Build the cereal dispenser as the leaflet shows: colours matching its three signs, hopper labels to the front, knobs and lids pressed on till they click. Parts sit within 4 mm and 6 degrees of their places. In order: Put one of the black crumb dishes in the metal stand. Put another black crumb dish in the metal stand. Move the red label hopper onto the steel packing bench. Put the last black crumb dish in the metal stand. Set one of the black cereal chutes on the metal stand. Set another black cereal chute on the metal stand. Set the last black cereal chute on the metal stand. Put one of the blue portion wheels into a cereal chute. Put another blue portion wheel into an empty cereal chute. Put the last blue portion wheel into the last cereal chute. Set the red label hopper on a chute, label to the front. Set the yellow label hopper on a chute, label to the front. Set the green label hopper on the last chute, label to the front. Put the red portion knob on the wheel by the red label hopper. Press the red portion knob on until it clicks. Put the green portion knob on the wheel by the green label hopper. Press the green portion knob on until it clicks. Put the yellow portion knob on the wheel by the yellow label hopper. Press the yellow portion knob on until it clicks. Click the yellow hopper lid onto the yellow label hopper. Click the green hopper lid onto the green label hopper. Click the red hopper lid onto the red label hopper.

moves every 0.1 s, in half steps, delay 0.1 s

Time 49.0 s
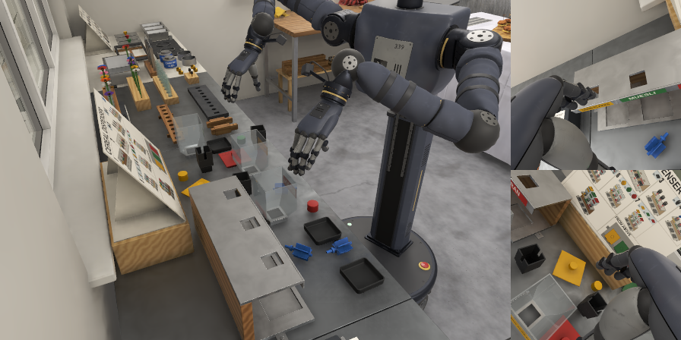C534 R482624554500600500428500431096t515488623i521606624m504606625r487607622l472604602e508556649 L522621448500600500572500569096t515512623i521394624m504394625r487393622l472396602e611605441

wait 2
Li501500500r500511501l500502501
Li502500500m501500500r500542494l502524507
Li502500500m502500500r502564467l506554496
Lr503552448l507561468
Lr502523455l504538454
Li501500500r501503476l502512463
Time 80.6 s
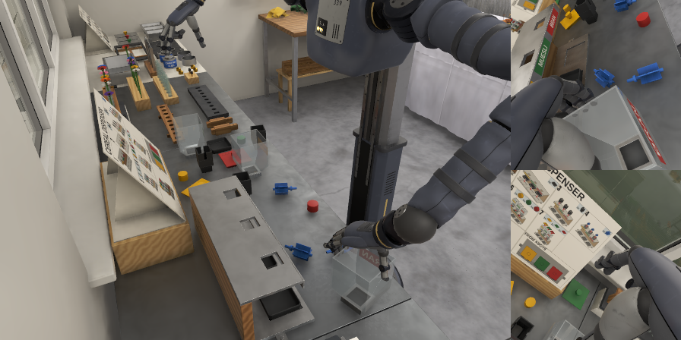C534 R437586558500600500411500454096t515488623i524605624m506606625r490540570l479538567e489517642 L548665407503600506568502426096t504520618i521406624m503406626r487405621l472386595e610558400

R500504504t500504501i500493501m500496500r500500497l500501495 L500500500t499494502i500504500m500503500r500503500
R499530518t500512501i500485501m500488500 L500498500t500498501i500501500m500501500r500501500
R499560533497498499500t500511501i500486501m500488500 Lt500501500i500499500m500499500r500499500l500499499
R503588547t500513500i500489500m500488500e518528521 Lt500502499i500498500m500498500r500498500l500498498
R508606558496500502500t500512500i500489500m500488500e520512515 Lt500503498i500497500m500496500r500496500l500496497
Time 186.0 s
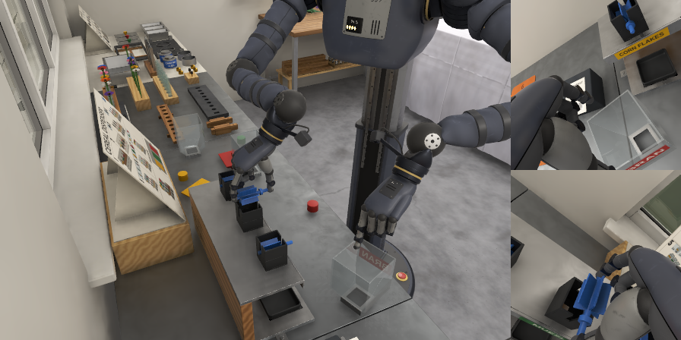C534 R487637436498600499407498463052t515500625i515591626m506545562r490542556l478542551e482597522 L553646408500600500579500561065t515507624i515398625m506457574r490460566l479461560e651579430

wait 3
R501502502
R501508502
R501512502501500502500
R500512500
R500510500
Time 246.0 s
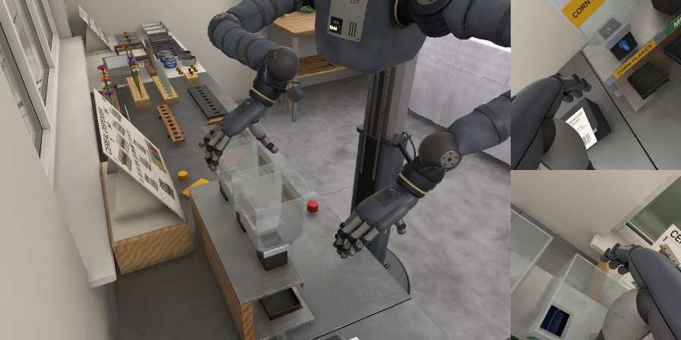C534 R484611435500600497407499463096t515472614i521617617m503618619r487617615l469625584e472563519 L548640397500600500596500527096t515523617i522383618m504382618r488382615l472385595e640552414

R499446503l502495505e494454496
R500466500l502495506
R500488500l501495505
Rl501495505
hold
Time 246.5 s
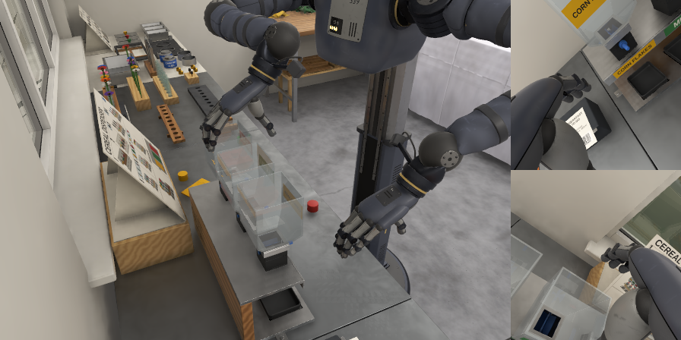C534 R484601435500600497407499462096t514477617i521617617m504617618r487617615l471617592e471556519 L548640397500600500596500527096t515523617i522383618m504382618r488382615l472385595e640552414

hold
Rt501501501i501498502m500500501r500499501
Rt501504503i501495504m501497503r500482503l500492506
Rt503508505i502491506m501493505r501439491l503461512
Rt501509505i502490505m502490505r502427464l506431494
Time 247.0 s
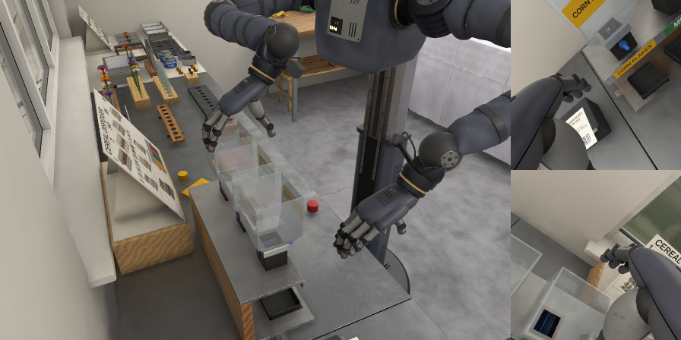C534 R484601435500600497407499462096t515479619i522615620m505616620r487606618l472610598e471556519 L548640397500600500596500527096t515523617i522383618m504382618r488382615l472385595e640552414

Rt499508503m501492504r503448452l506435464
Rr502480464l505465454
Rr501497485
hold
Rr500500495l500501497
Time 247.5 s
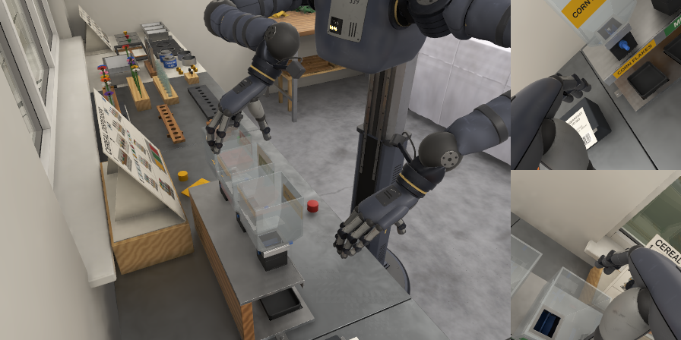C534 R484602435500600497407499463096t515488623i524606624m506607625r490540571l478539562e471556519 L548640397500600500596500527096t515523617i522383618m504382618r488382615l472385595e640552414

R504500505500498500500t500510501i500492501m500495500
R526498524500486500500t500517501i500484501m500488500
R551496547501470502500t500516501i500485501m500488500
R576496569502454504500t500513500i500487500m500488500e467498539
R590502581502444504500i500494500m500488500e465500544
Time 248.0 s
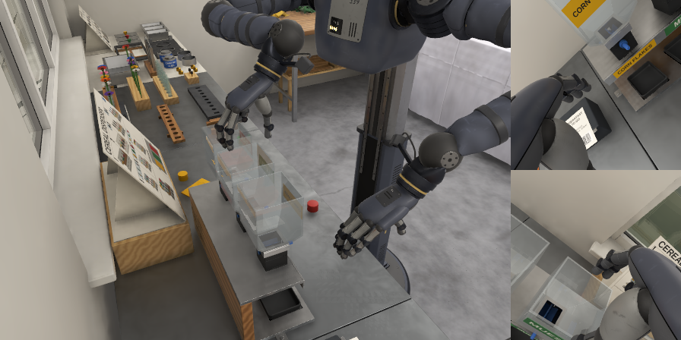C534 R492601441499600497414498449073t515504624i524590625m506595625r490540566l478539560e467557524 L548640397500600500596500527096t515523617i522383618m504382618r488382615l472385595e640552414

R589514583501438502500i500495500m500490500e469508544
R581532580501436502500m500495500e469518549
R568562575502436499500t500503500m501500500e472526551
R554588568504438498500t500500501m500499500
R543606564504440498500
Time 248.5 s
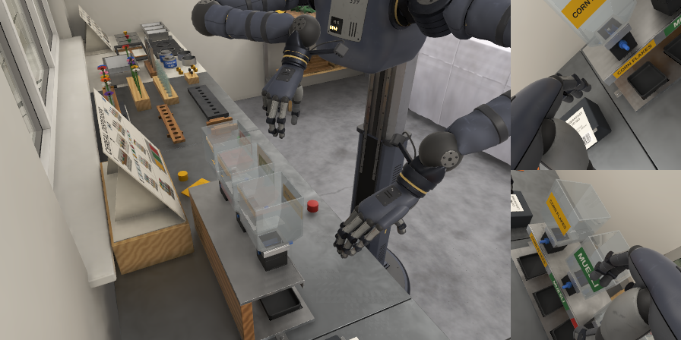C534 R513611463498600497456497410059t515511624i524584625m506585625r490540566l478539560e459562537 L548640397500600500596500527096t515523617i522383618m504382618r488382615l472385595e640552414

R538612562504440498500t500499500
R535616559504442498500m500499500e487544556
R534616557502442499500e492538547
R533616555502444499500e496538541
R533616555502444499500e502536530
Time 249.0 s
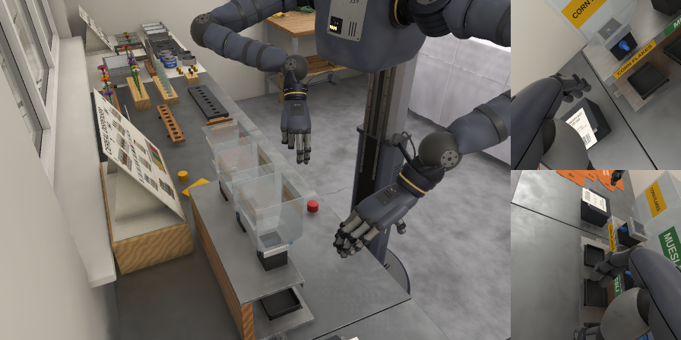C534 R523641479499600499509499400058t515510624i524584625m506584625r490540566l478539560e457575551 L548640397500600500596500527096t515523617i522383618m504382618r488382615l472385595e640552414

R533616555502446499500e507532516
R533616555502448499500e512532503
R530614548499452498500e518534492
R525608537499460498500
R514592522500474500500
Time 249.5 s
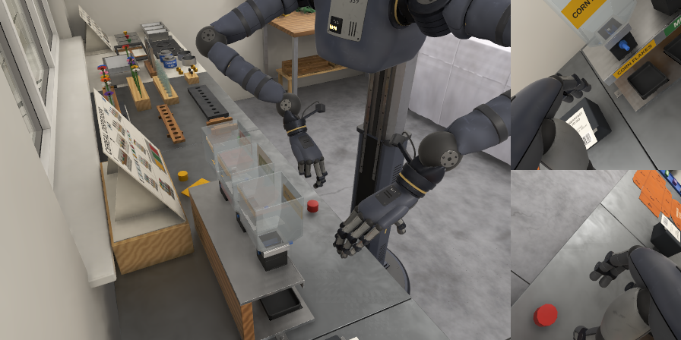C534 R531672493500600500554500416059t515510624i524584625m506583625r490540566l478539560e461584551 L548640397500600500596500527096t515523617i522383618m504382618r488382615l472385595e640552414

R506572508
R502540504500498500500
R501514502
hold
hold
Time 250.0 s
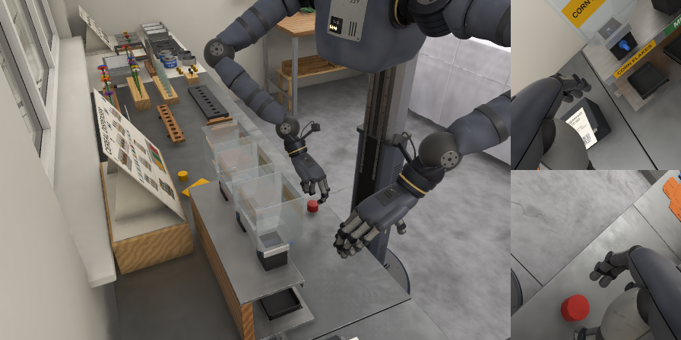C534 R533685495500600500561500420059t515510624i524584625m506583625r490540566l478539560e464590550 L548640397500600500596500527096t515523617i522383618m504382618r488382615l472385595e640552414

hold
hold
R499498498
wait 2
R500498500
hold
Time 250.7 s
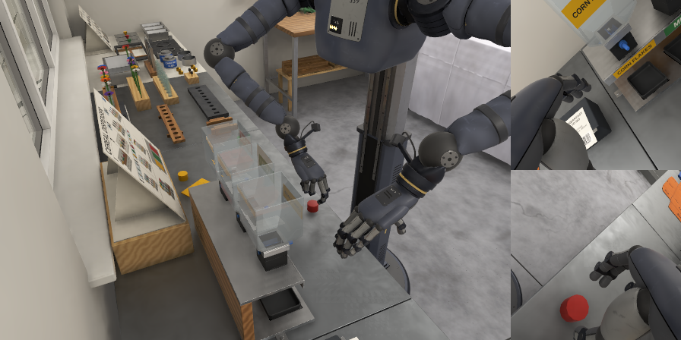C534 R532685494500600500560500420059t515510624i524584625m506583625r490540566l478539560e464590550 L548640397500600500596500527096t515523617i522383618m504382618r488382615l472385595e640552414

hold
R501528502500498500500t500505500i500495500m500495500
R501554502
R501552502t500505500i500495500m500495500
R500534500t500504500i500495500m500495500
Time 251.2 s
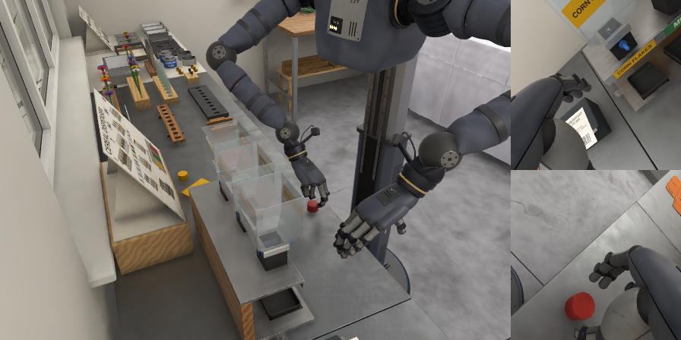C534 R533692495500600500561500421050t515514624i523580625m506579625r490540566l478539560e467595550 L548640397500600500596500527096t515523617i522383618m504382618r488382615l472385595e640552414

R500516500t500504500i500495500m500495500
Rt500504500i500495500m500495500
R500500500t500504500i500495500m500495500
Rt500504500i500495500m500495500
Rt500504500i500495500m500495500
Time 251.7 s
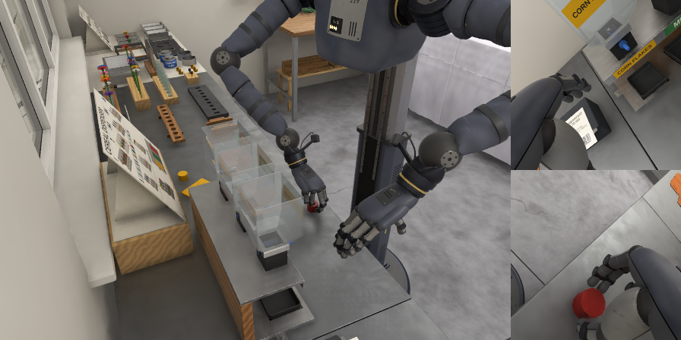C534 R533695494500600500561500421037t515520624i523572625m506572625r490540566l478539560e468596551 L548640397500600500596500527096t515523617i522383618m504382618r488382615l472385595e640552414

Rt500504500i500495500m500495500
Rt500504500i500495500m500495500
Rt500499500i500497500m501500500
Rt500508499i500497499m500497499r500501499l501500499
R498496501t501517496i499494498m500493497r500500497l501500497
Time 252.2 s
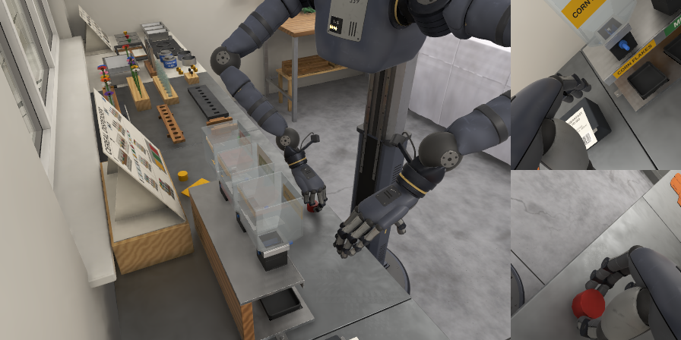C534 R533695494500600500561500421032t515521625i524567626m506568626r490540566l478539560e468596551 L548640397500600500596500527096t515523617i522383618m504382618r488382615l472385595e640552414

R497470499497500503500t502524494i499491497m499490496
R494440496494502511500t502521494r500500497
R483424492486504528500t502522494i499489497m500489496r500500497l501500498e479478516
R474422485477508543500r500500497l501500498e486492519
R468428481472510551500t501521494i498489497r500500497l500500498e497506514
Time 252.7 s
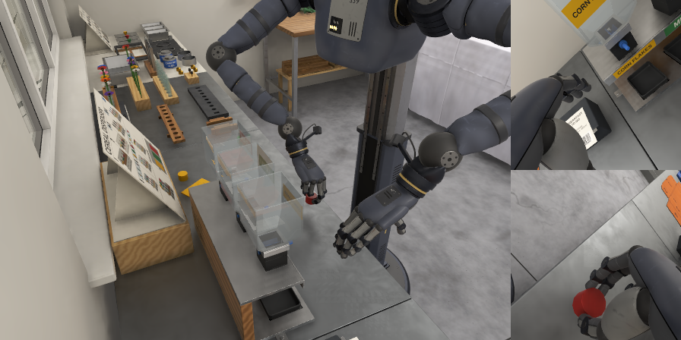C534 R529682493485599493559503419028t516524624i524567625m506567625r490540562l479540556e464592554 L548640397500600500596500527096t515523617i522383618m504382618r488382615l472385595e640552414

R463436479470510552500r500500497l500500498e507512506
R460446478470508552500e512516497
R460452478470508552500r500501497l500501498e518518490
R460454478470508552500e520520485
R457456477469508553500e522528499
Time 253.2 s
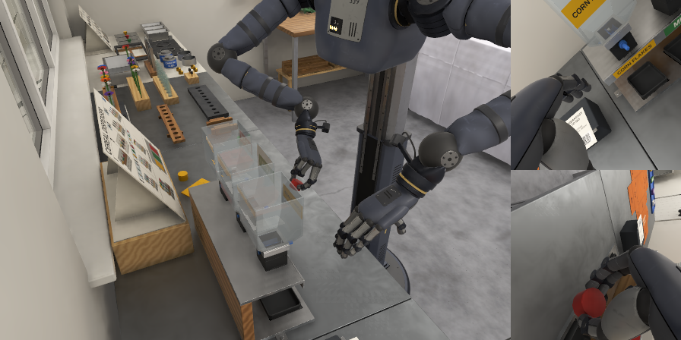C534 R517666486441576472550506413028t515524624i524567625m507567625r490540558l479540553e467596554 L548640397500600500596500527096t515523617i522383618m504382618r488382615l472385595e640552414

R452458475469508553500m499489496r500501499l500501498e522532510
R445460474468508551500e517524508
R439466470469506549500e513520514
R432472469473504544500r499501499e506512513
R433482470480502530500e493494505
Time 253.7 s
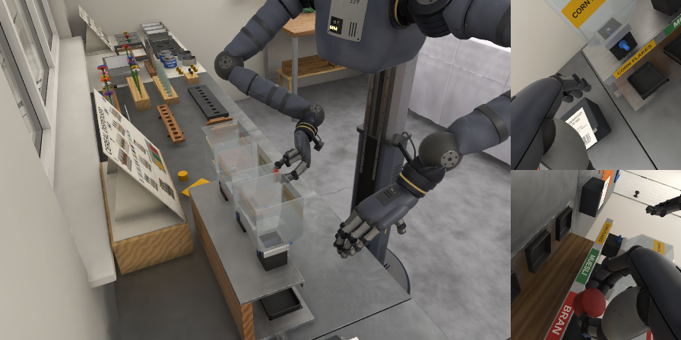C534 R502653479414532461542502409028t515524624i524567625m506567625r490541557l478541551e471602557 L548640397500600500596500527096t515523617i522383618m504382618r488382615l472385595e640552414

R441490475489502516500e487484499
R465496485
hold
hold
R501500502
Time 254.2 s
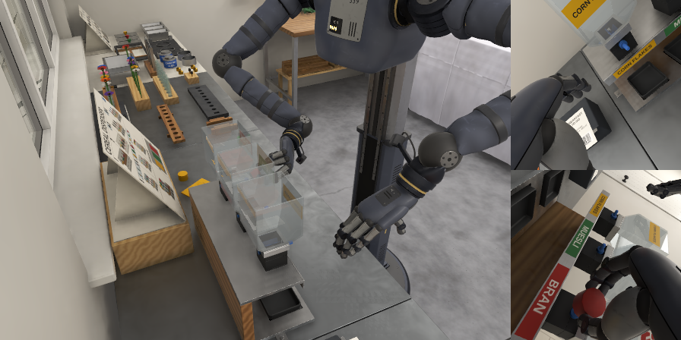C534 R492651474410519460540500409028t515524624i524567625m506567625r490542556l478542551e469600556 L548640397500600500596500527096t515523617i522383618m504382618r488382615l472385595e640552414

hold
hold
R498502501499500503500
R494502501498500505500
R490502502498500505500
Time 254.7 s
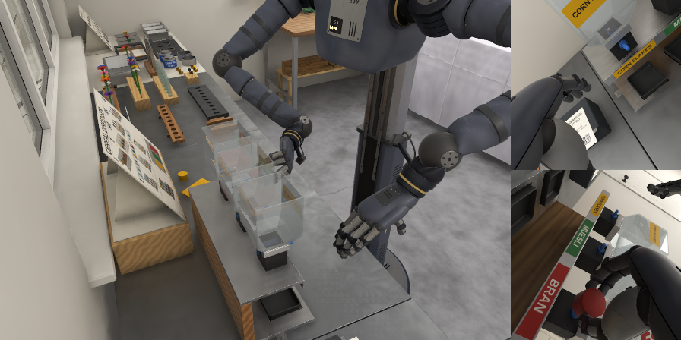C534 R491651474410518460540500409028t515524624i524567625m506567625r490542556l478542551e469600556 L548640397500600500596500527096t515523617i522383618m504382618r488382615l472385595e640552414

R490502502498500505500
R491502500
R493502499
R495500498
R496502500498502501500
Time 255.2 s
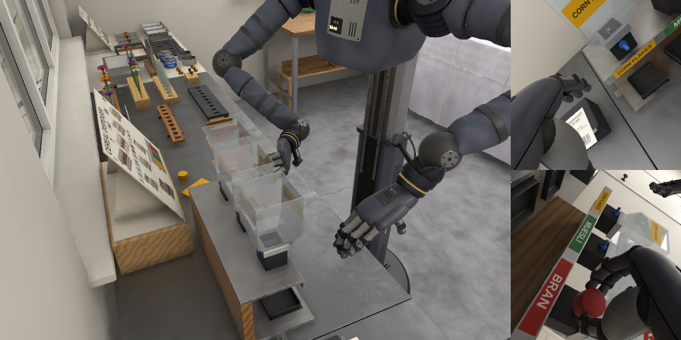C534 R489651474410515460541500409028t515524624i524567625m506567625r490542556l478542551e469600557 L548640397500600500596500527096t515523617i522383618m504382618r488382615l472385595e640552414

R497504499496502506500
R500506500494500511500
R500506500494500516500e516520502
R497508499493500518500e519526509
R497506499493500518500e518520505
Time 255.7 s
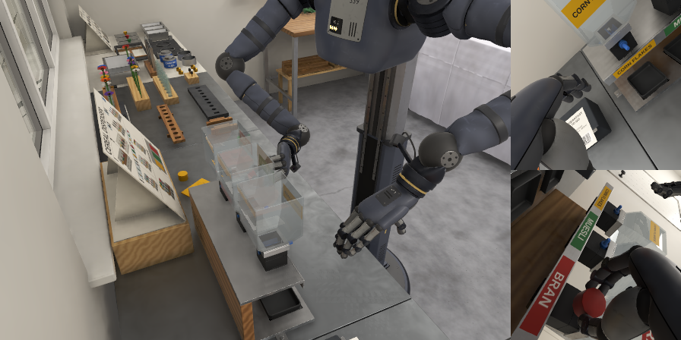C534 R488653474408503460540500408028t515524624i524567625m506567625r490542556l478542551e472604557 L548640397500600500596500527096t515523617i522383618m504382618r488382615l472385595e640552414

R495502498493500514500
R492500497497500508500
R489500496
R487500495
R488500497
